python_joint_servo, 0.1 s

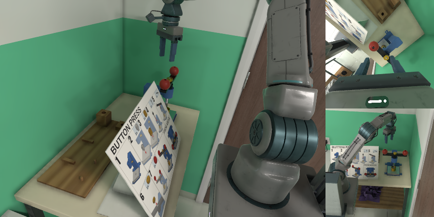R joints 81 33 56 88 -28 75 -72, 439 -360 348, -1 -1 -100, 77 -64 -1, 60. Torso joints 593. Base. Camera 256 434 594, 18 -83 -52, -96 -27 11
arm.servo_j([1.412, 0.568, 0.977, 1.528, -0.491, 1.312, -1.255])
arm.gripper.move(0.060)
torso.move(0.593)
base.move(0.000, 0.000, 0.000)

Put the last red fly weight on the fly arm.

finish()
